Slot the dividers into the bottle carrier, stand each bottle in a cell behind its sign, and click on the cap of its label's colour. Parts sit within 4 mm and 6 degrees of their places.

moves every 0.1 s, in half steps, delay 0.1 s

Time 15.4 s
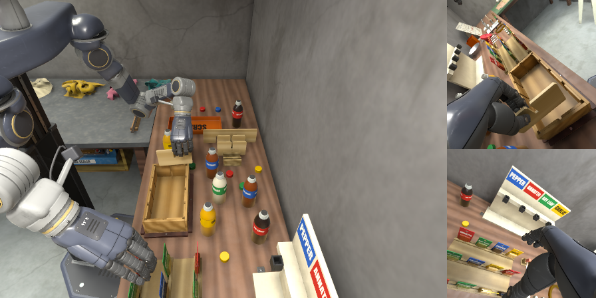C541 R455619312500600501599500485096t515488623i521606624m504606625r487607622l472604602e372618305 L463665435500600500503500600000t516462624i521446625m504448625r487450622l472450609e419656502

L484514468
L492510487
hold
hold
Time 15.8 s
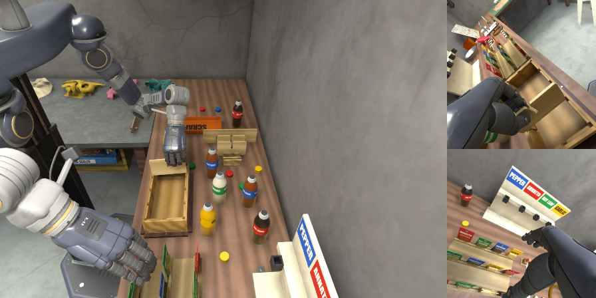C541 R455619312500600501599500485096t515488623i521606624m504606625r487607622l472604602e372618305 L460668426500600500504500600000t516462624i521446625m504448625r487450622l472450609e419657499

hold
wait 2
L499500504
hold
hold
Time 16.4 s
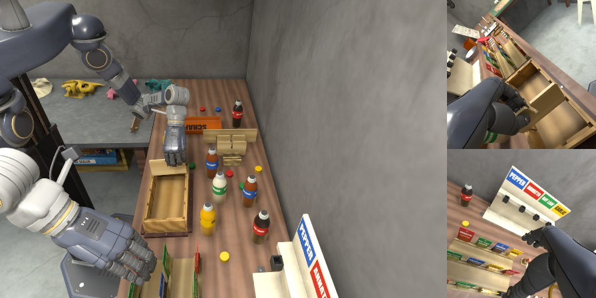C541 R455619312500600501599500485096t515488623i521606624m504606625r487607622l472604602e372618305 L460668426500600500504500600000t516462624i521446625m504448625r487450622l472450609e419657499

L498498502
hold
L498500502500502500500
L500502500498504502500
L500506500497504505500
L500512500495504505500
L498514500495504505500
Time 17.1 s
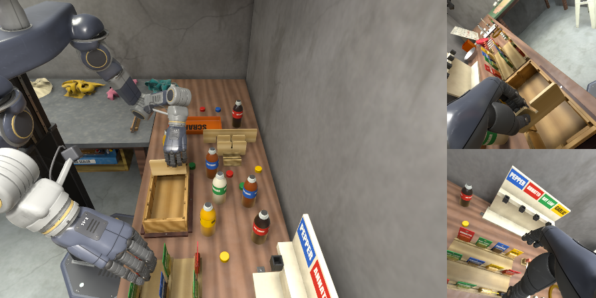C541 R455619312500600501599500485096t515488623i521606624m504606625r487607622l472604602e372618305 L460668426498600499506501600000t516462624i521446625m504448625r487450622l472450609e420657499

L498518502
L498524502
L498534502
L498540502
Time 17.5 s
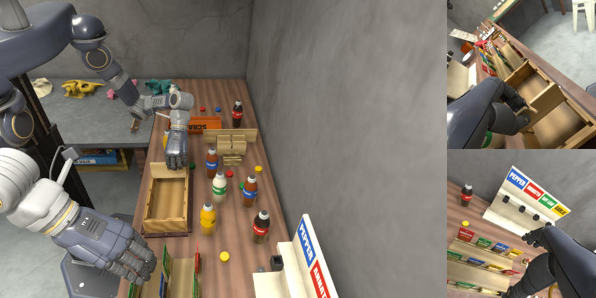C541 R455619312500600501599500485096t515488623i521606624m504606625r487607622l472604602e372618305 L460673426496600497508503600000t516462624i521446625m504448625r487450622l472450609e417658498

L498546502
L498550500
L498542500t498490496m500505497r501501500
L498528502
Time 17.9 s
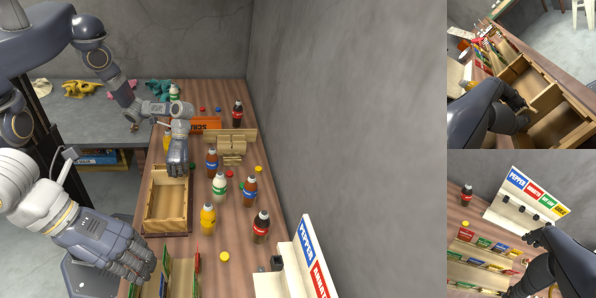C541 R455619312500600501599500485096t515488623i521606624m504606625r487607622l472604602e372618305 L460683426496600497508503600000t516462624i521446625m504448625r487450622l472450609e411661496

L498514502
L496504503
hold
L498500502
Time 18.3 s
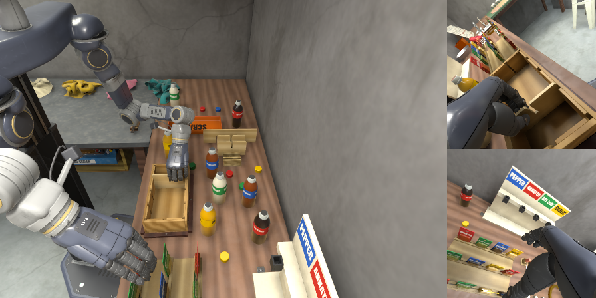C541 R455619312500600501599500485096t515488623i521606624m504606625r487607622l472604602e372618305 L460687426496600497508503600000t515463624i521446625m504448625r488450622l472450609e408661495

Lt499492498i499504498m500503499
Lt500497499i500502499m500501499
L498502502t500501500i500499500m500499500r500499500l500499500
Lt500502500i500498500m500498500r500497500l500497500
Lt500503500i500497500m500497500r500496500l500496500
Lt500504500i500496500m500496500r500495500l500495500
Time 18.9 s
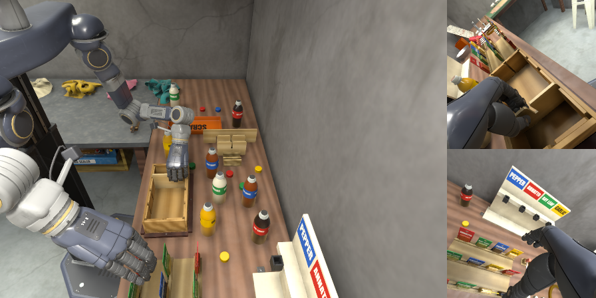C541 R455619312500600501599500485096t515488623i521606624m504606625r487607622l472604602e372618305 L460687426496600497508503600004t515464624i521445625m504447625r488449622l473449609e408661495

Lt500505500i500493500m500491500r500489500l500490500
Lt500503500r500492500l500492500
Lr500494500l499491500
Lm500498501l500494500
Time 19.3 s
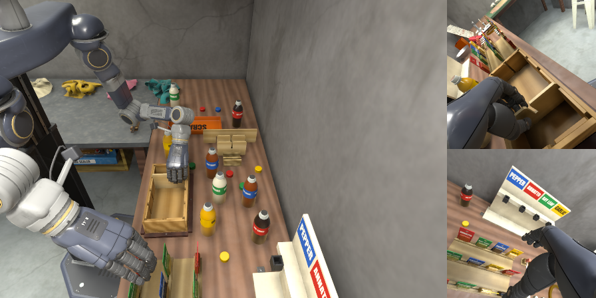C541 R455619312500600501599500485096t515488623i521606624m504606625r487607622l472604602e372618305 L460687426496600497508503600016t515469624i521438625m504439625r488439622l473440609e408661495

hold
hold
L498482502
L501466506
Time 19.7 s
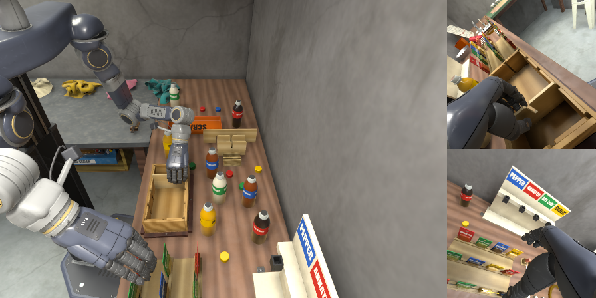C541 R455619312500600501599500485096t515488623i521606624m504606625r487607622l472604602e372618305 L460687426496600497508503600018t515470624i521437625m504436626r488437622l473434609e408661495

L507456527
L516456554500498500500e517488525
L523468579502496498500
L528482595502496498500
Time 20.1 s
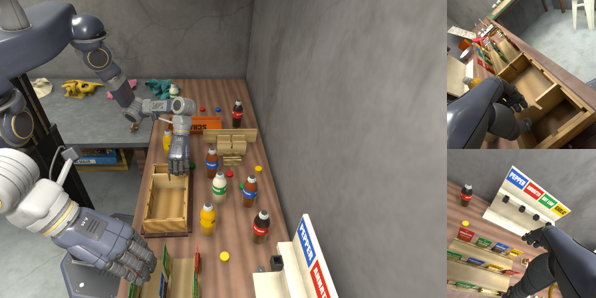C541 R455619312500600501599500485096t515488623i521606624m504606625r487607622l472604602e372618305 L462679431496600497507503600018t515470624i521437625m504436626r488437622l473434609e412660498

L533490600500496500500
L537496601502496500500
L544498596502496500500
L555496589502496500500
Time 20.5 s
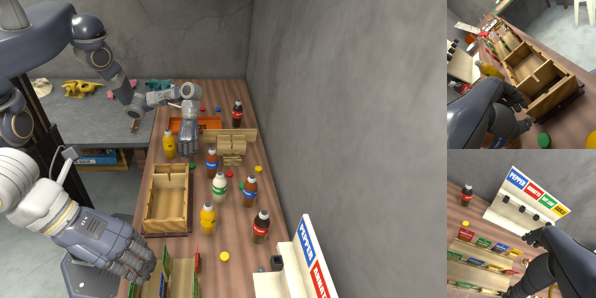C541 R455619312500600501599500485096t515488623i521606624m504606625r487607622l472604602e372618305 L469676452497600498504502600018t515470624i521437625m504436626r488437622l473434609e411658504

L569496577502494500500e545464545
L581496564502494498500
L591496550502496498500
L598496535502496498500
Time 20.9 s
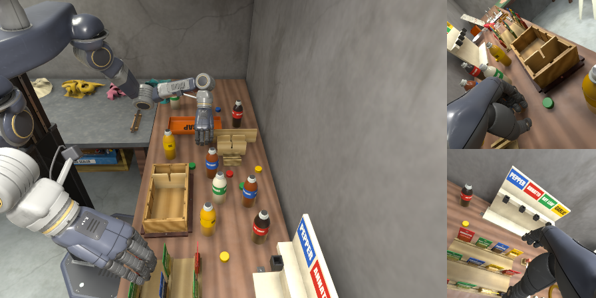C541 R455619312500600501599500485096t515488623i521606624m504606625r487607622l472604602e372618305 L485676469498600498500502600018t515470624i521437625m504436626r488437622l473434609e420651512

L600498524502496498500
L601500518502496498500
L596504515502494498500
L586508513
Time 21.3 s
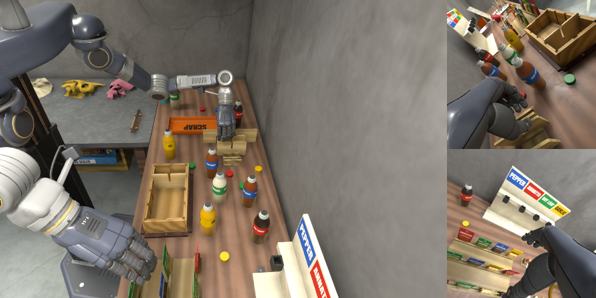C541 R456619312500600501599500485096t515488623i521606624m504606625r487607622l472604602e372618305 L507675476498600499497501600018t515470624i521437625m504436626r488437622l473434609e437639513

L561516509502498498500
L534520506501498496500
L513514504
hold
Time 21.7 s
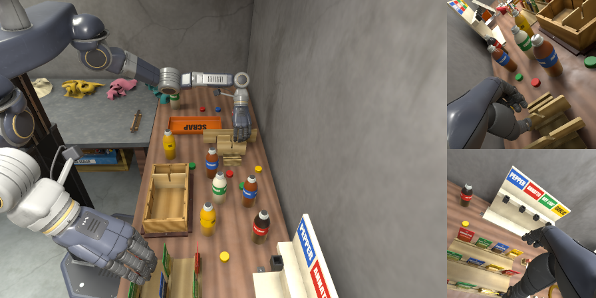C541 R456619312500600501599500485096t515488623i521606624m504606625r487607622l472604602e372618305 L522679477499600500495500600018t515470624i521437625m504436626r488437622l473434609e448630508

hold
L496500501
hold
hold
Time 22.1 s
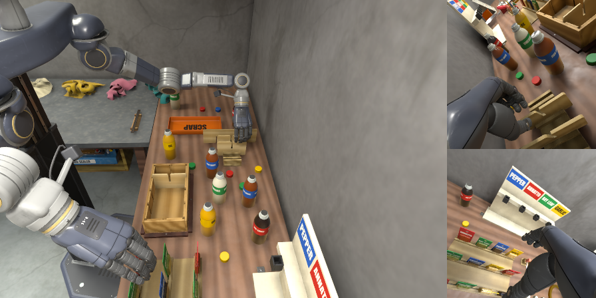C541 R455619312500600501599500485096t515488623i521606624m504606625r487607622l472604602e372618305 L522679477500600500495500600018t515470624i521437625m504436626r488437622l473434609e449630508

hold
L498508500
L498520500
L496530501
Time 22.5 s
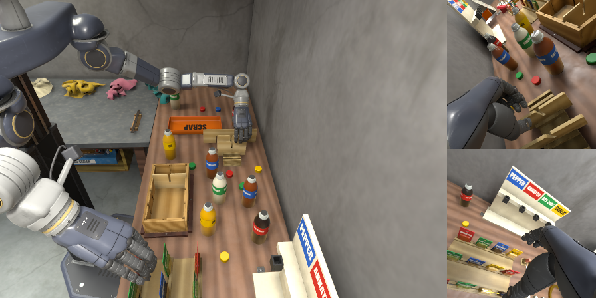C541 R455619312500600501599500485096t515488623i521606624m504606625r487607622l472604602e372618305 L522680477500600500495500600018t515470624i521437625m504436626r488437622l473434609e448630508

L496534501t500495500i500503500m500505500r500505500l500504500
L498530500i500504500m500506500l500505500
L498520500t500495500i500504500m500506500r500505500l500505500
L498510502t500496500i500505500m500506500r500505500l500505500
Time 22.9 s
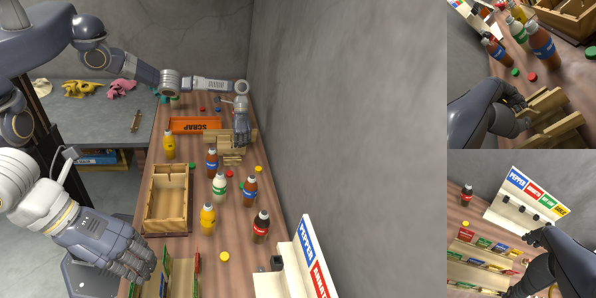C541 R455619312500600501599500485096t515488623i521606624m504606625r487607622l472604602e372618305 L522687477500600500495500600011t515466624i521439625m504440626r488440622l473437609e449631506

Lt500496500i500505500m500506500r500505500l500505500
Lt500496500i500505500m500506499r500506500l500505500
Lt500501500i500505500m500501499l500505500
Lt500497499i500502500m500502499r500505500l500506500
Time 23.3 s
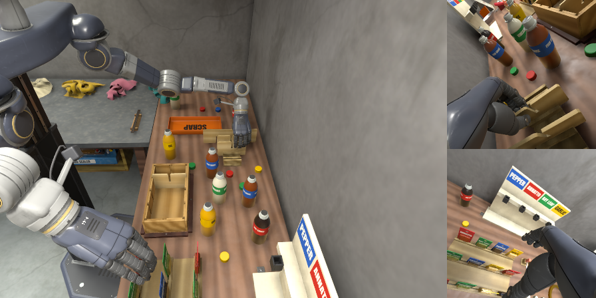C541 R455619312500600501599500485096t515488623i521606624m504606625r487607622l472604602e372618305 L522688477500600500495500600003t515463625i521445626m504446626r488446622l473443609e449631506

Lt500492498i499501499m500503499r500501499l500505500
Lt501487496i499502498m500504499r500502499
Lt501485495i499504498m500504498r500503499
L496496501t501487495r500502499
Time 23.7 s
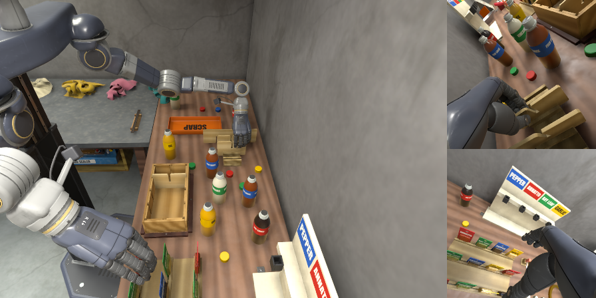C541 R455619312500600501599500485096t515488623i521606624m504606625r487607622l472604602e372618305 L522688477500600500495500600001t515463625i521446625m504447626r487448622l472449610e449631506

L498484500r501503499l501502499
L496470501
L483454495e488502521
L461448489e473516527
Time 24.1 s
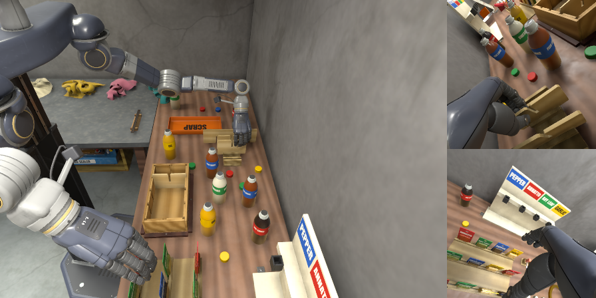C541 R456619312500600501599500485096t515488623i521606624m504606625r487607622l472604602e372618305 L522685477500600500495500600001t515463624i520447625m503447626r487448622l472450609e448631506

L433456480500500502500e452536527
L409466472500502502500
L400474466500504500500
L398476464i500507497m501504498
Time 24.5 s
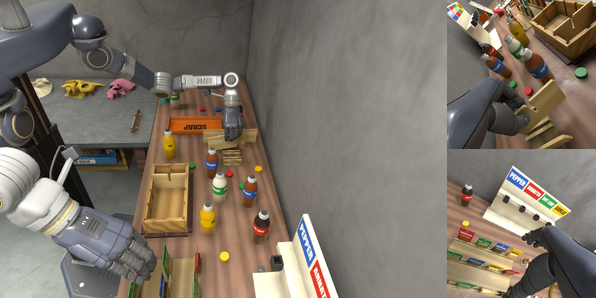C541 R455619312500600501599500485096t515488623i521606624m504606625r487607622l472604602e372618305 L509676473500600500495500600000t516461624i520445625m503448625r488450622l473451609e438639513

L399480460498504502500
L404480453498504502500t499489497
L410478442e456532484
L418478432500504500500
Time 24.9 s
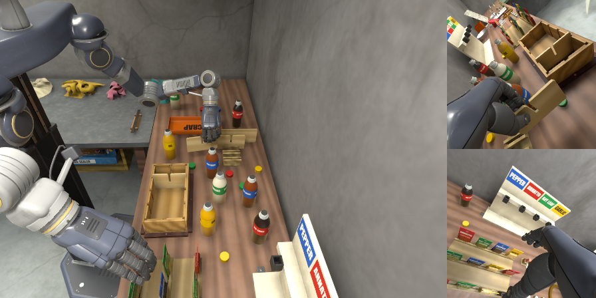C541 R455619312500600501599500485096t515488623i521606624m504606625r487607622l472604602e372618305 L487671464500600500498500600000t516462624i521445625m504448625r488450622l473451609e423650511

L428478422
L441478413500504502500
L454478407
L463480401498504500500
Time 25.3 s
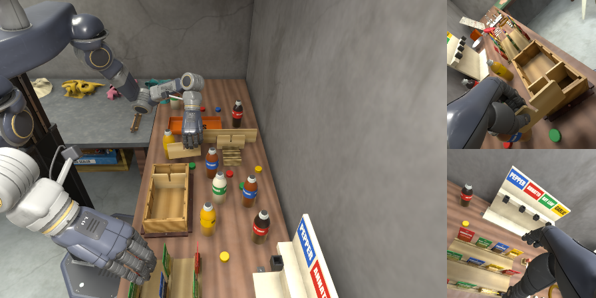C541 R455619312500600501599500485096t515488623i521606624m504606625r487607622l472604602e372618305 L471666447500600501500499600000t516462625i521445625m504448625r488450622l473451609e419654506

L469484398
L471488398498504500500e546486473
L474498403
L478510415
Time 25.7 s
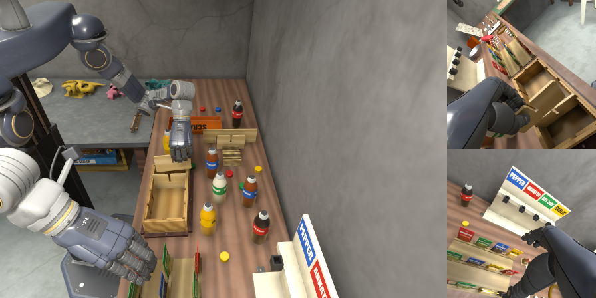C541 R456619312500600501599500485096t515488623i521606624m504606625r487607622l472604602e372618305 L464663424500600500503500600000t516462625i521445625m504448625r488450622l473451609e427653500

L485522444498502498500
L493526473
L497516493
L498506502500500500500
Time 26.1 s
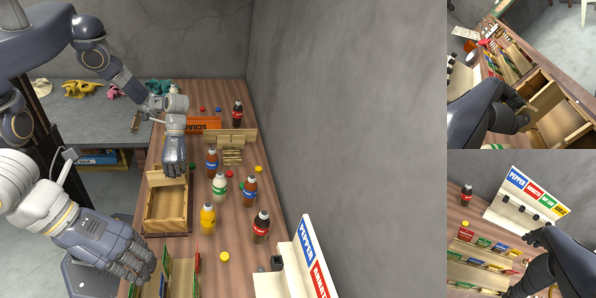C541 R455619312500600501599500485096t515488623i521606624m504606625r487607622l472604602e372618305 L461667411500600500504500600000t516462625i521445625m504448625r488450622l473451609e430653494

hold
Lt499489496i500506498
hold
L498500502498502500500
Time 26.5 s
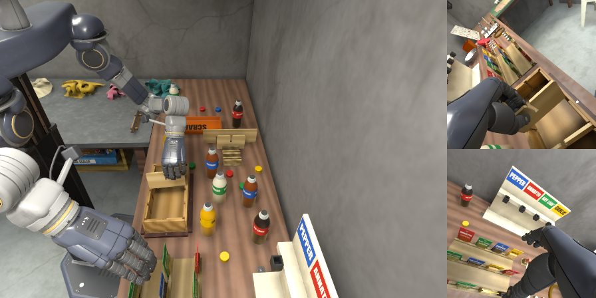C541 R455619312500600501599500485096t515488623i521606624m504606625r487607622l472604602e372618305 L461668411500600500504500600000t516462624i521445625m504448625r488450622l473451609e430653494

L498504502496506501500
L500506502496508501500
L500508502496508503500
L500512502498506502500
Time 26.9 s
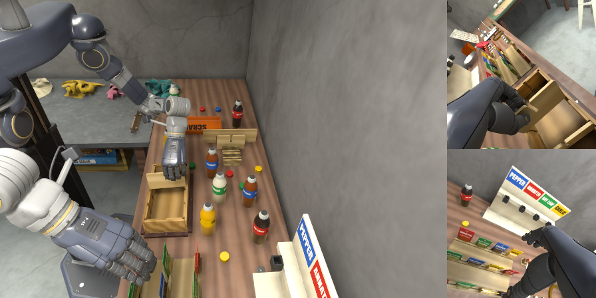C541 R455619312500600501599500485096t515488623i521606624m504606625r487607622l472604602e372618305 L461669410499600498508502600000t516461624i521445625m504448625r488450622l473451609e429653494

L498516502498504500500
L498520502498502500500
L498524502
L496532503
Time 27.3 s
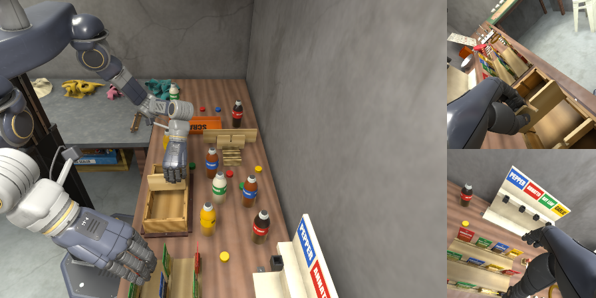C541 R455619312500600501599500485096t515488623i521606624m504606625r487607622l472604602e372618305 L461672410498600497511503599000t516461624i521445625m504448625r488450622l473451609e428654494

L498540502
L500546502
L498546502
L496538503
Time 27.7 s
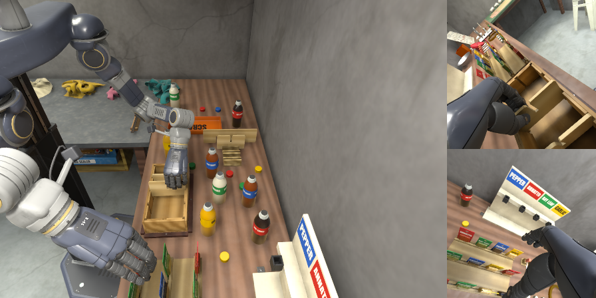C541 R455619312500600501599500485096t515488623i521606624m504606625r487607622l472604602e372618305 L461681410498600497511503599000t516461624i521445625m504448625r488450622l473451609e423657494

L498528502
hold
L498502502
hold
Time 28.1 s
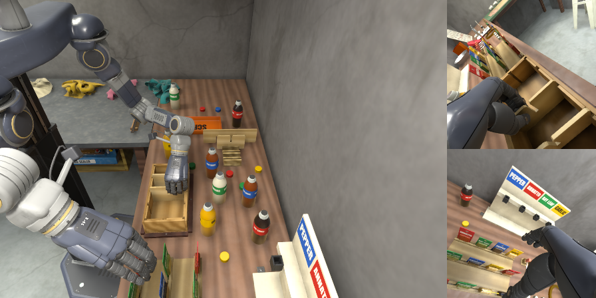C541 R455619312500600501599500485096t515488623i521606624m504606625r487607622l472604602e372618305 L461687410498600497511504599000t516461624i521445625m504448625r488450622l473451609e420658493

hold
L498502502t499495498i500503499m500502499
Lt500499500i500501500m500501500r500501500
Lt500501500i500498500m500498500r500498500l500498500
Lt500502500i500497500m500497500r500496500l500497500
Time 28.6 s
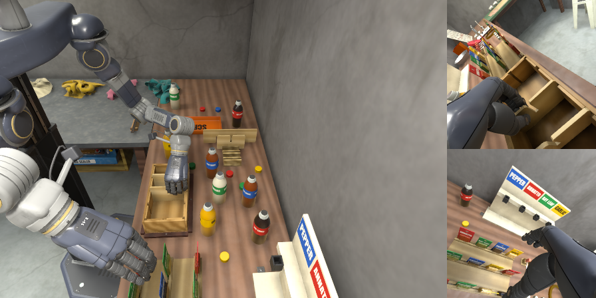C541 R455619312500600501599500485096t515488623i521606624m504606625r487607622l472604602e372618305 L461687410498600497511504599002t516463625i521444626m504447626r488450622l473451609e420658493

Lt500503500i500496500m500496500r500495500l500495500
Lt500507500i500493500m500491500r500493499l498490500
Li500495500r500492500l499490500
Lt499503500r500492500l500492500
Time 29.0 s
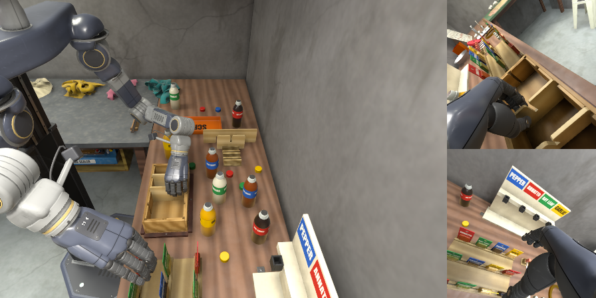C541 R455619312500600501599500485096t515488623i521606624m504606625r487607622l472604602e372618305 L461688410498600497511503599014t516468625i521438625m504440625r488443621l472442609e420658493

L498496502l500494500
L498484502
L499466504
L499444516e523488512
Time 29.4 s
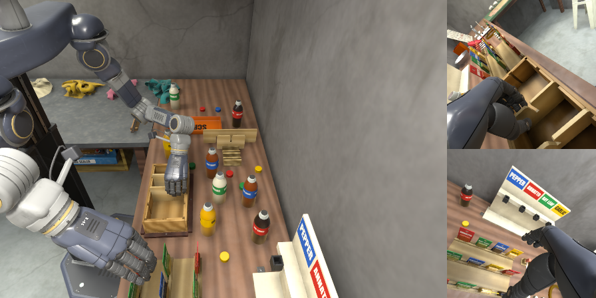C541 R455619312500600501599500485096t515488623i521606624m504606625r487607622l472604602e372618305 L461685411498600497511503599018t515469625i521437625m504437625r488437621l472435609e420658493

L498432535500498500500e520486519
L500446565502496500500
L501468591502494500500
L501486604500494500500
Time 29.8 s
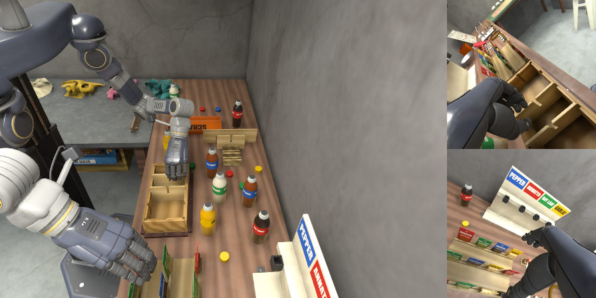C541 R456619312500600501599500485096t515488623i521606624m504606625r487607622l472604602e372618305 L462674421498600497509503600018t515469625i521437625m504437625r488436621l472434609e422656497

L502498608500496500500
L508506606502496500500
L515510605502496502500
L527512603502496502500e487494527
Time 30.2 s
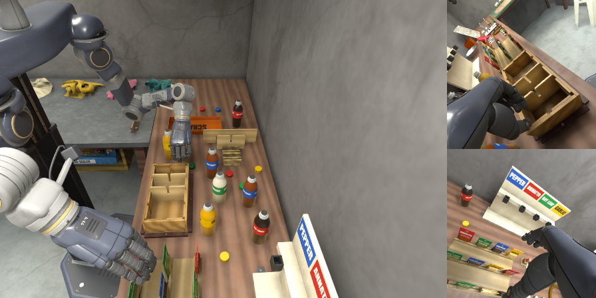C541 R455619312500600501599500485096t515488623i521606624m504606625r487607622l472604602e372618305 L463673444499600497505503600018t515469625i521437625m504437625r488436621l472434609e410659501

L539510599502496500500e503486536
L552510592502494500500
L560510584502494500500
L571510574502496500500
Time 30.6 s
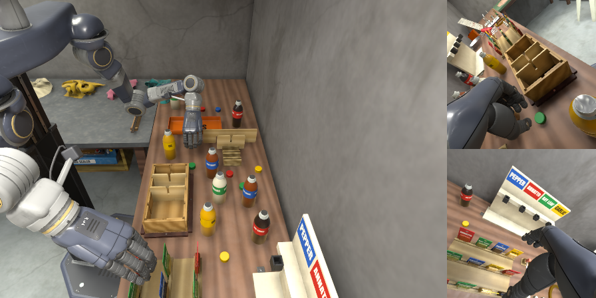C541 R455619312500600501599500485096t515488623i521606624m504606625r487607622l472604602e372618305 L473676464499600498501502600018t515469625i521437625m504437625r488436621l472434609e410657507

L580508567502496500500
L584508560502494498500
L586508555502494498500
L583506552502496498500
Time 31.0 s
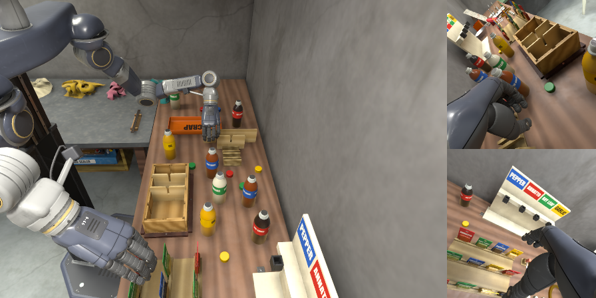C541 R456619312500600501599500485096t515488623i521606624m504606625r487607622l472604602e372618305 L491678478499600499497501600018t515469625i521437625m504437625r488436621l472434609e421649514

L576506547502496498500
L557504534502496498500
L537502522
L514500512
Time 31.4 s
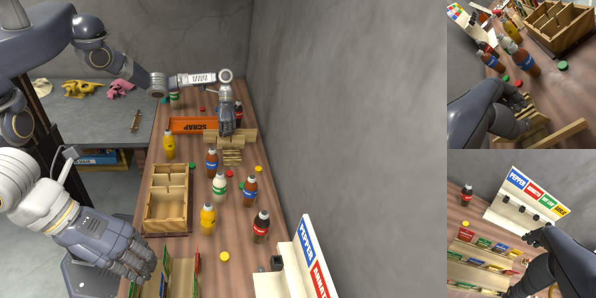C541 R456619312500600501599500485096t515488623i521606624m504606625r487607622l472604602e372618305 L507679487500600500495500600018t515469625i521437625m504437625r488436621l472434609e433640516

L503500504
hold
hold
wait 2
L496500501
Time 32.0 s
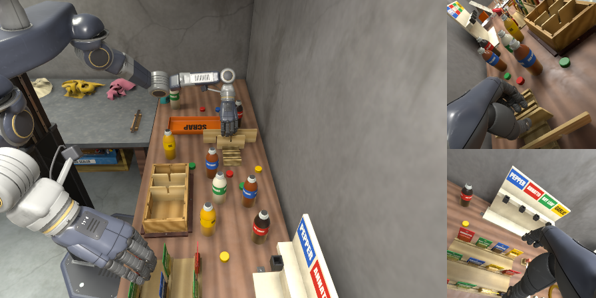C541 R455619312500600501599500485096t515488623i521606624m504606625r487607622l472604602e372618305 L508679488500600500495500600018t515469625i521437625m504437625r488436621l472434609e435638516

hold
hold
hold
L498508500
L500520500500502500500
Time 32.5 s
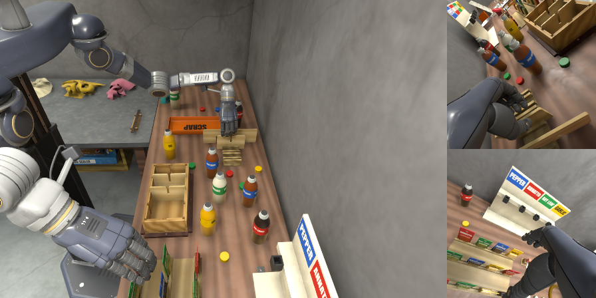C541 R455619312500600501599500485096t515488623i521606624m504606625r487607622l472604602e372618305 L508679488500600500495500600018t515469625i521437625m504437625r488436621l472434609e435639516

L500530500
L498534500t500494500i500504500m500504500r500504500l500504500
L498530500i500505500m500505500r500505500e500502500
L498520500t500494500i500505500m500505500r500505500l500505500
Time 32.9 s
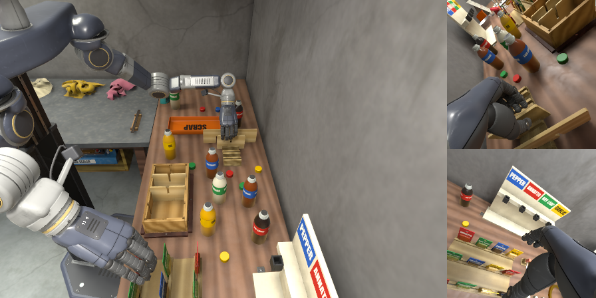C541 R456619312500600501599500485096t515488623i521606624m504606625r487607622l472604602e372618305 L508685488500600500496500600015t515468625i521438625m504438625r488437621l472435609e435640515

L498510502t500494500i500505500m500505500r500505500l500504500
Lt500495500i500505500m500505500r500505500l500504500
Lt500495500i500506500m500506500r500505500l500504500
Lt500495498i500502499m500501499r500506500l500506500
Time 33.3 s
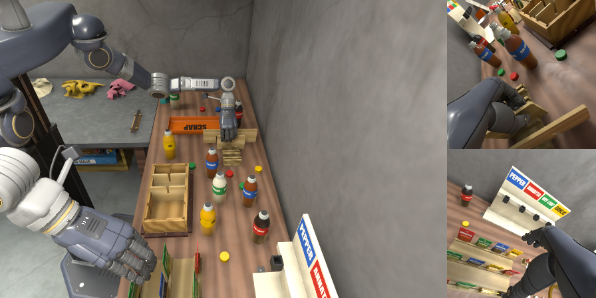C541 R455619312500600501599500485096t515488623i521606624m504606625r487607622l472604602e372618305 L508688488500600500496500600003t515462625i521444626m504444626r488444622l472441609e435640515

Lt501490496i500503498r500504500
Lt501485494i499504497m500501498r500502499
Li499505498m500503499r500503499
Ll501500500
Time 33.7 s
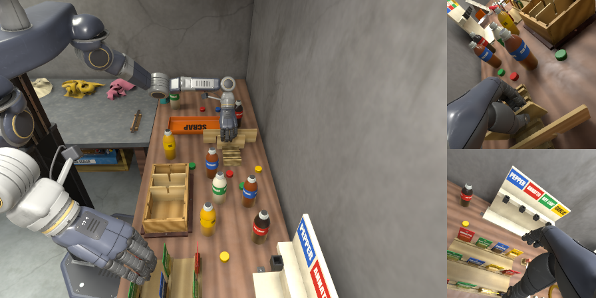C541 R456619312500600501599500485096t515488623i521606624m504606625r487607622l472604602e372618305 L508688488500600500496500600001t515461625i521445625m504445625r487446623l472447609e435640515

L498496500t501488496i500506498
L498484500r501504498
L496470499
L484456493
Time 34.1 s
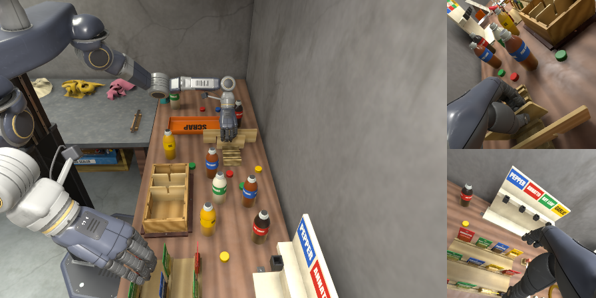C541 R456619312500600501599500485096t515488623i521606624m504606625r487607622l472604602e372618305 L508687488500600500496500600001t515461624i521445625m504445626r487446623l473447609e435640515

L468450483
L445456466500502500500
L423466449
L412474443498502500500
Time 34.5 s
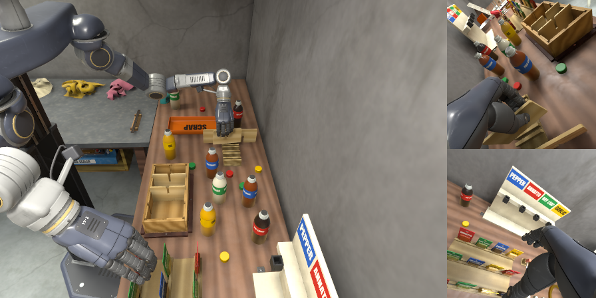C541 R456619312500600501599500485096t515488623i521606624m504606625r487607622l472604602e372618305 L501678483500600500496500600001t515460625i521444625m504446625r487448622l473447609e430642517

L410476444e444538486
L412478441500502502500
L413480439500504502500
L415480437
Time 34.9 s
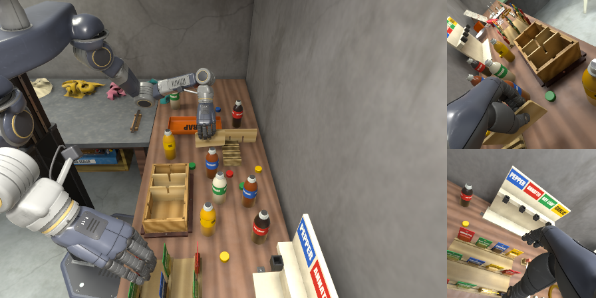C541 R455619312500600501599500485096t515488623i521606624m504606625r487607622l472604602e372618305 L482672471500600500497500600001t515460624i521444625m504446625r487448622l473447609e418652513

L420480431
L429480424498502500500
L436478418
L445478413500502500500
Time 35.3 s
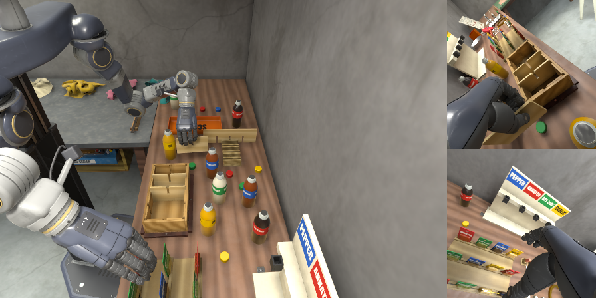C541 R455619312500600501599500485096t515488623i521606624m504606625r487607622l472604602e372618305 L465668455500600500499500600001t515460624i521444625m504446625r487448622l473447609e409658505

L456480406500504500500
L466480403e543490492
L473480401
L479480400498502500500
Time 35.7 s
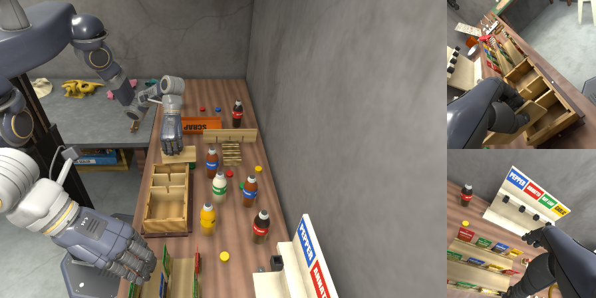C541 R455619312500600501599500485096t515488623i521606624m504606625r487607622l472604602e372618305 L455663434500600501501499600001t515460624i521444625m504446625r487448622l473447609e414658501

L483482397
L485486397498502500500
L485494399
L487512407498502498500
